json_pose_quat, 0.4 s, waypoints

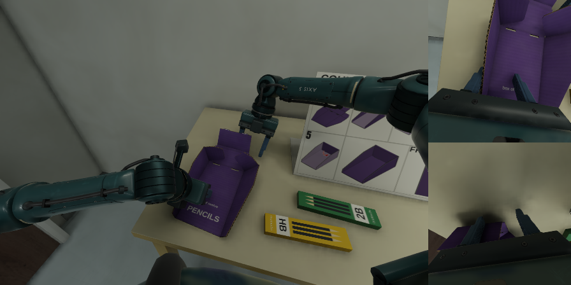R 517 -233 887, -17 25 -96, -59 -80 -10, 68. L 403 -36 877, 44 -35 -83, -59 -81 3, 60. Base. Camera 111 -18 1287, 75 -17 -64, -22 -98 0
{"right": {"position": [0.517, -0.233, 0.887], "rotation": [0.092, -0.942, 0.301, 0.118], "gripper": 0.068}, "left": {"position": [0.403, -0.036, 0.877], "rotation": [0.102, 0.910, -0.292, 0.275], "gripper": 0.060}, "base": [0.000, 0.000, 0.000]}

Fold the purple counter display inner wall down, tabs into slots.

{"right": {"position": [0.490, -0.243, 0.909], "rotation": [0.174, -0.935, 0.307, 0.038]}, "left": {"position": [0.404, -0.036, 0.864], "rotation": [0.088, 0.913, -0.295, 0.267]}}
